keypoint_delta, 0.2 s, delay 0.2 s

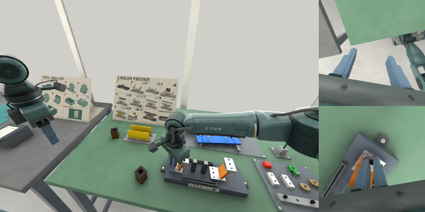R 55 457 305, 1 100 -1, -60 1 80, 8. L -346 279 283, 0 100 1, 80 0 -60, 58. Base. Head 11 31. Camera 514, 0 52 86, 100 0 0

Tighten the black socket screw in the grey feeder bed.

R500500500491500503509500497 L500500500 B500500500
